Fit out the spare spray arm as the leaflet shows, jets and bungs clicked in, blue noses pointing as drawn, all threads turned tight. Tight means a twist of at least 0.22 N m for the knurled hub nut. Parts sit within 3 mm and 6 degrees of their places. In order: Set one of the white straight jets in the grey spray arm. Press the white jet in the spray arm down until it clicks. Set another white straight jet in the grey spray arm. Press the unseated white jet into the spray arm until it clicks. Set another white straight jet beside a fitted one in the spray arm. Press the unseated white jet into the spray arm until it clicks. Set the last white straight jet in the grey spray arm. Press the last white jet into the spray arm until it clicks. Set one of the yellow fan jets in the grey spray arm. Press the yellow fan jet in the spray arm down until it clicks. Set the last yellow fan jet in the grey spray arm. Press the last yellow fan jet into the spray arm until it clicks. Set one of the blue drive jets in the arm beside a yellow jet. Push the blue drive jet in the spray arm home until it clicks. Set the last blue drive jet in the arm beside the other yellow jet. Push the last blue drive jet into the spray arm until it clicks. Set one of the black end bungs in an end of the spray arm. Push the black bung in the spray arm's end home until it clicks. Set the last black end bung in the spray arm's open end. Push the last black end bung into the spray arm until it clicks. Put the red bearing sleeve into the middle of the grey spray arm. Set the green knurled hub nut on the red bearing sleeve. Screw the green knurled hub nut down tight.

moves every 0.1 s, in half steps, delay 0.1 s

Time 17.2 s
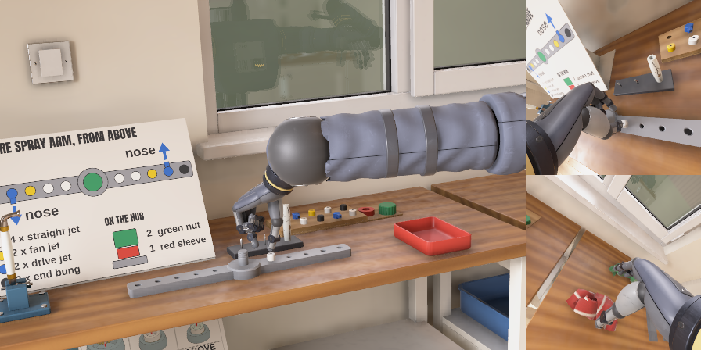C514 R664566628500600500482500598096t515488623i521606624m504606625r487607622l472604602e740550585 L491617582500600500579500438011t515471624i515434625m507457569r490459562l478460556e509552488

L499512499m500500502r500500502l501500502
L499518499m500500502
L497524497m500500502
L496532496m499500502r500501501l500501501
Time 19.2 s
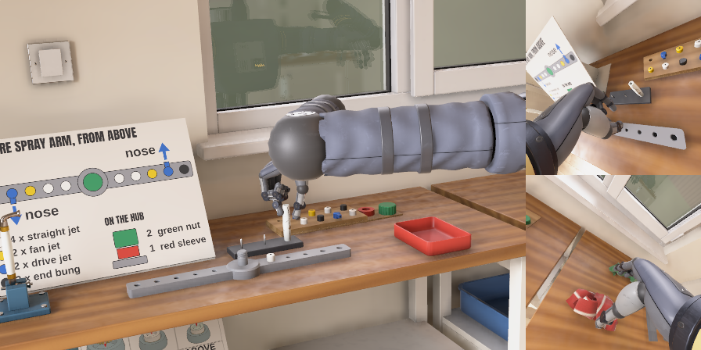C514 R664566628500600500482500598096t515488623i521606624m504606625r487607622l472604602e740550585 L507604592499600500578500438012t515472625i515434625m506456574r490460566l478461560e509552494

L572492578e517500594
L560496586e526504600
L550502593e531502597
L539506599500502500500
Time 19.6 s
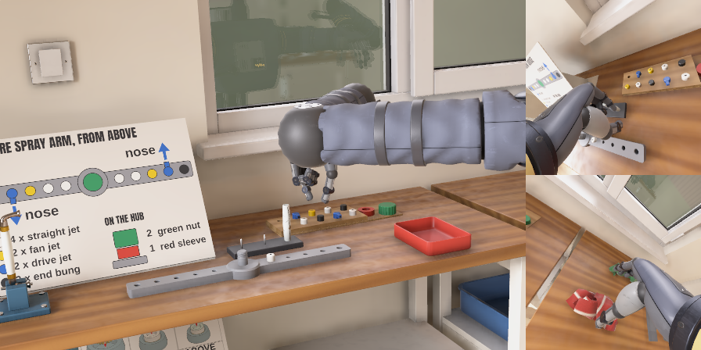C514 R664566628500600500482500598096t515488623i521606624m504606625r487607622l472604602e740550585 L521602610500600499578500438012t515472624i515434625m506456574r490460566l478461560e513553515

L531508603
L523510602
L516512604
L509516599
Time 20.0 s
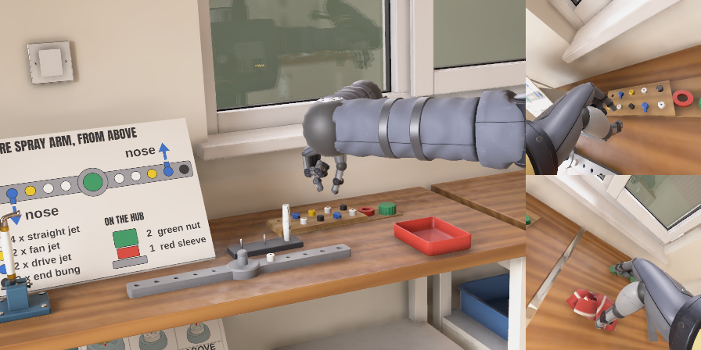C514 R664566628500600500482500598096t515488623i521606624m504606625r487607622l472604602e740550585 L527604632500600499578499437012t515472624i515434625m506456574r490460566l478461560e523554536

L505518589e569506572
L500518572e564502561
L499520554
L498522532
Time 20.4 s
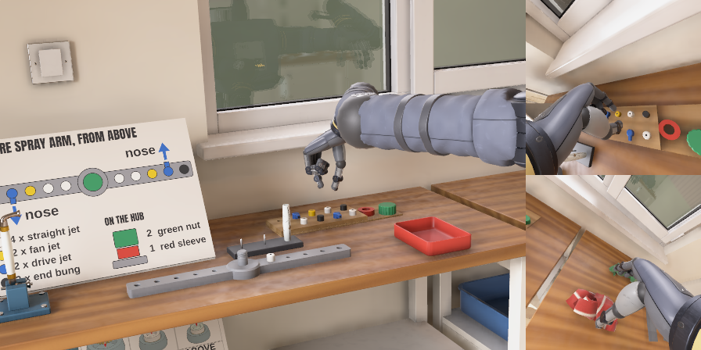C514 R664566628500600500482500598096t515488623i521606624m504606625r487607622l472604602e740550585 L528608650500600499578499437012t515472624i515434625m506456574r490460566l478461560e538555553

L497524514
L497522503
L499514499
L500506500
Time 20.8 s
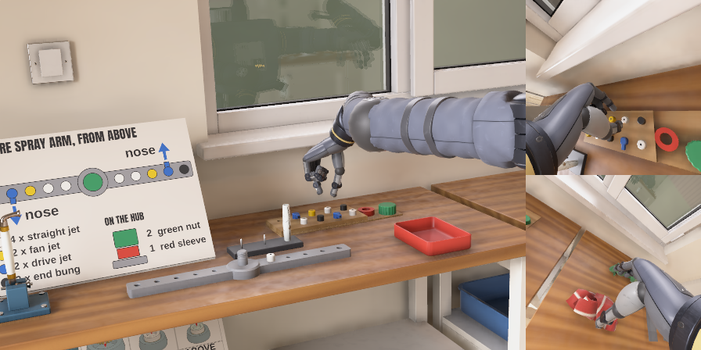C514 R664566628500600500482500598096t515488623i521606624m504606625r487607622l472604602e740551585 L528613654500600499578500437012t515472624i515434625m506456574r490460566l478461560e543558557

L500502500
hold
hold
L500514497501500499500
L500526497
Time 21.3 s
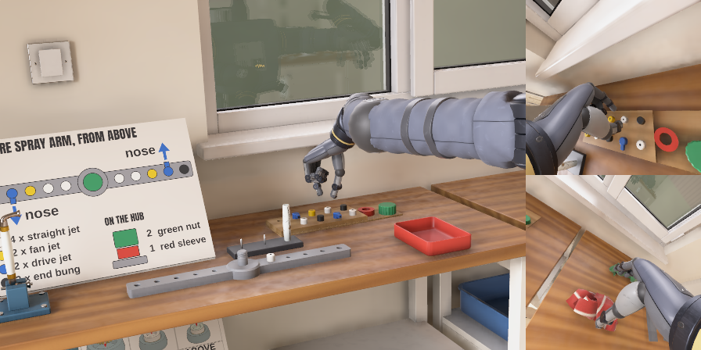C514 R664566628500600500482500598096t515488623i521606624m504606625r487607622l472604602e740551585 L528613654499600500578500437012t515472624i515434625m506456574r490460566l478461560e543558557

L501530499
L501528499
L501524499
L500520500
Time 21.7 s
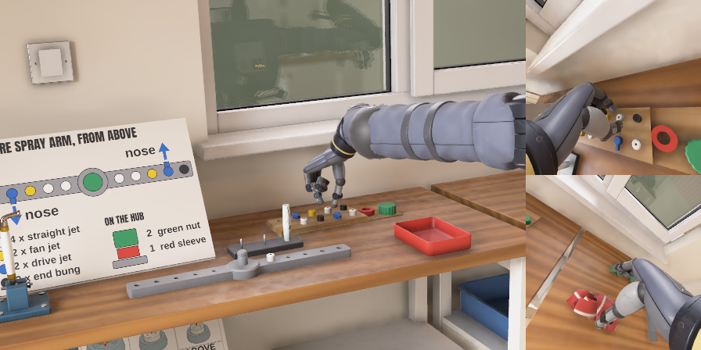C514 R664566628500600500482500598096t515488623i521606624m504606625r487607622l472604602e740551585 L528619653500600500578500437012t515472624i515434625m506456574r490460566l478461560e543561557

hold
L500502500
hold
Lt500496500i500505500
hold
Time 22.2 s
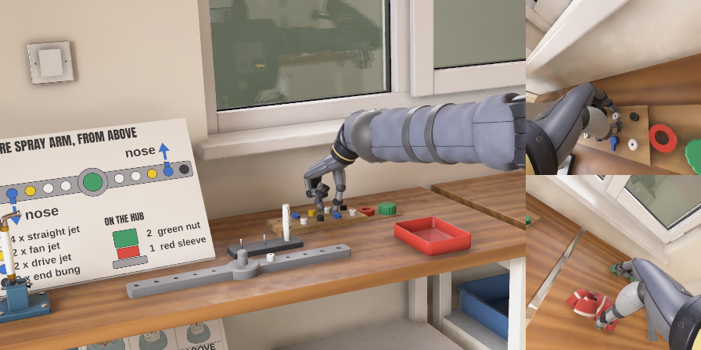C514 R664566628500600500482500598096t515488623i521606624m504606625r487607622l472604602e740551585 L528622653500600500577500437012t515472624i515434625m506456574r490460566l478461560e544563557

L500500500t500496500i500505500
Lt500496500i500505500
Lt500496500i501505500
Lt501498499i501504499
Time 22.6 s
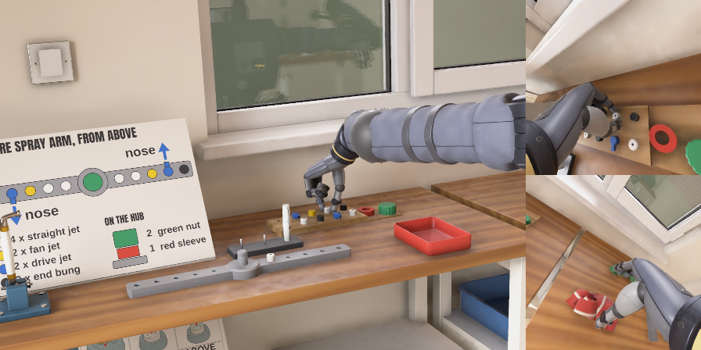C514 R664566628500600500482500598096t515488623i521606624m504606625r487607622l472604602e740551585 L528622653500600500578500437005t515468624i515439626m506456574r490460566l478461560e544563557

Lt501494498i501507497m500500498r500500498l501500498
Lt501489496i501511495m500500497r500500497
L500488500m500500497r500500497l501499497
L500466500t501488497i502510497m500500497r500500497
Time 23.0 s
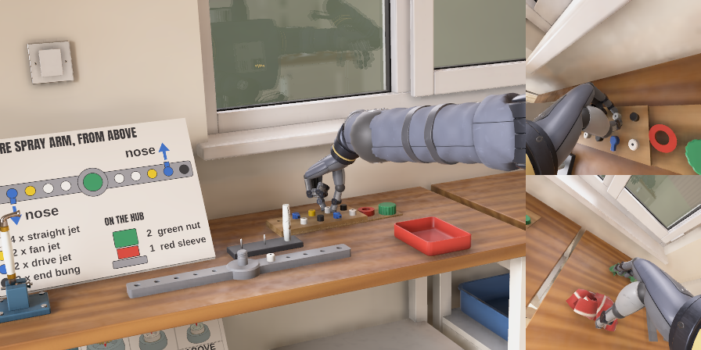C514 R664566628500600500482500598096t515488623i521606624m504606625r487607622l472604602e740551585 L528622653500600500578500437004t515468624i516441625m506456573r490460564l479461558e544563557

L490444493500498500500m500500497r500500497l501500497
L475434482500492500500m500500497r500500497l500500498
L450446465500488500500e461468474
L429472446499484499500m500500497r500499497l500500498
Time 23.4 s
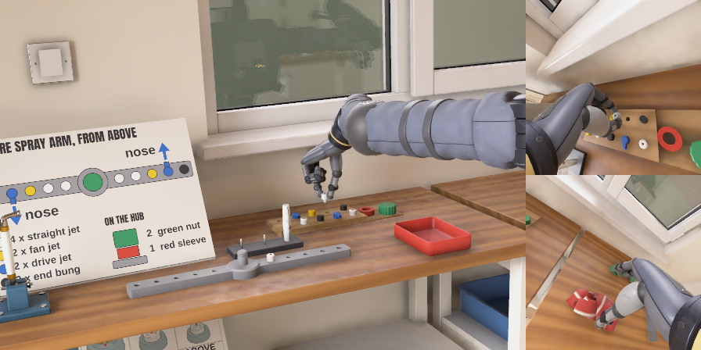C514 R664566628500600500482500598096t515488623i521606624m504606625r487607622l472604602e740551585 L526611652500600500579500439003t515467624i516441625m506456569r490460561l479460555e541558555

L414490433499484499500
L413496428500484500500t501490497m500500497r500499498l500499498
L417496424500486500500
L421496423499488499500m500500497r500499498l500499499
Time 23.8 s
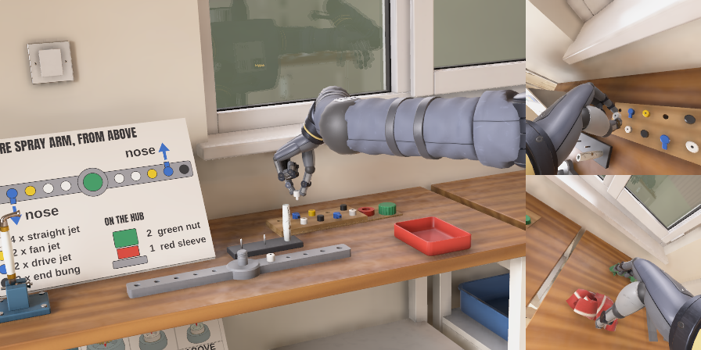C514 R664566628500600500482500598096t515488623i521606624m504606625r487607622l472604602e740550585 L509607638500600500586500449003t515467624i516441625m506456566r490459558l479460553e529555544

L424498420500488500500e454492434
L426500419500488500500
L427500415500488500500m500499499r499498499l500499499
L432500411499490499500
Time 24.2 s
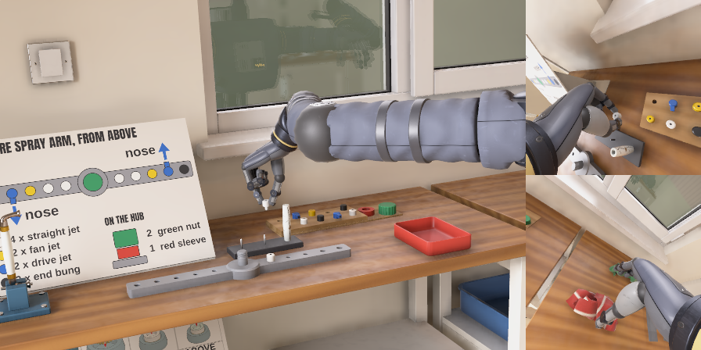C514 R664566628500600500482500598096t515488623i521606624m504606625r487607622l472604602e740550585 L492607620500600500590500457003t515467624i516441625m506456563r490458556l478459552e518554528

L436500409499490499500
L437502408500492500500
L442504407500492500500
L443504405500492500500
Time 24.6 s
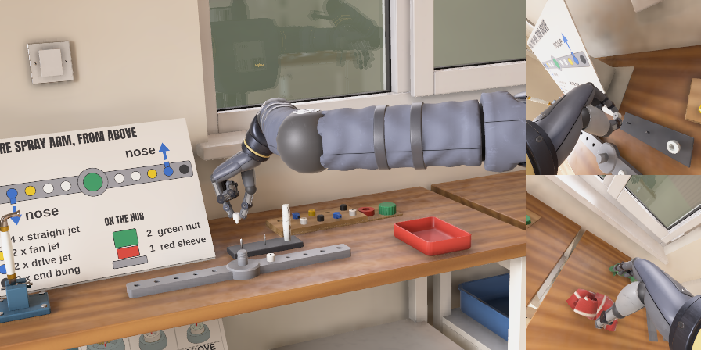C514 R664566628500600500482500598096t515488623i521606624m504606625r487607622l472604602e740550585 L477607600500600500593500464004t515467624i516441625m506455562r490457556l478458551e512554511

L449504405500492500500
L453504407499494499500
L460506417499496499500
L468508431500496500500
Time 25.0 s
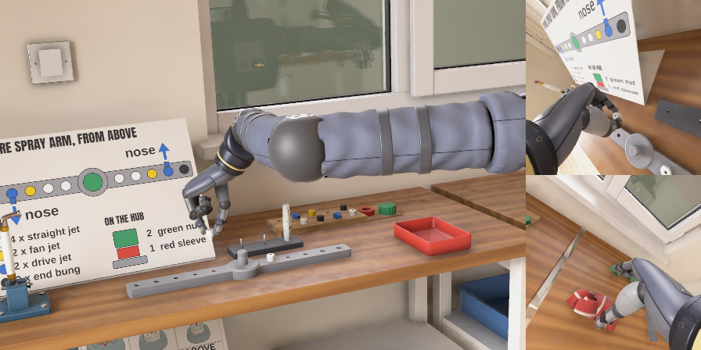C514 R664566628500600500482500598096t515488623i521606624m504606625r487607622l472604602e740550585 L466608579501600500595499469004t515467624i516441625m506455562r490457556l478458551e509553493

L479510451
L487514469500498500500
L493516484
L497514494
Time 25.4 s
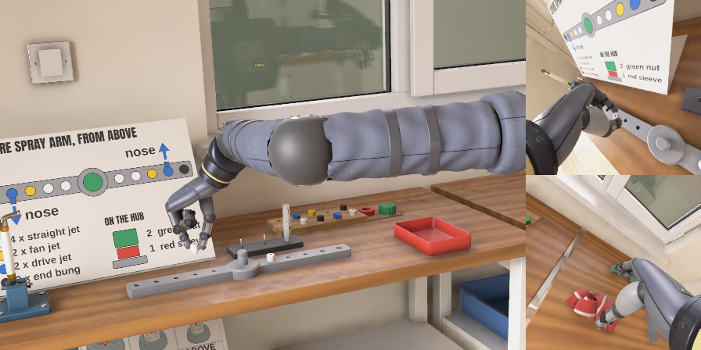C514 R664566628500600500482500598096t515488623i521606624m504606625r487607622l472604602e740550585 L461610568501600500596499471004t515467624i516441625m506455562r490457556l478458551e510551484

L500510500
hold
L500502500
hold
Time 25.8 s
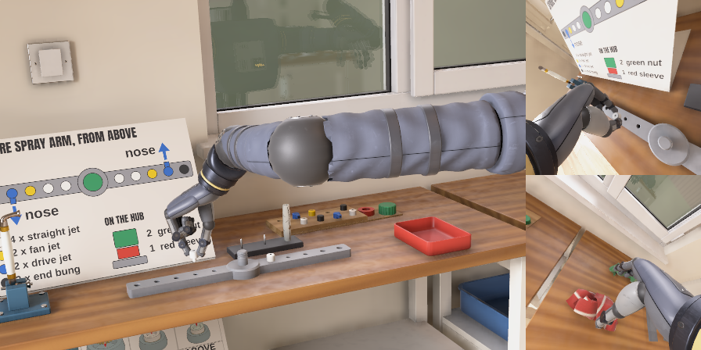C514 R664566628500600500482500598096t515488623i521606624m504606625r487607622l472604602e740550585 L461613567501600500596499471004t515467624i516441625m506455562r490457556l478458551e510551484

hold
hold
L500514500499500501500
L500528500
L500530500
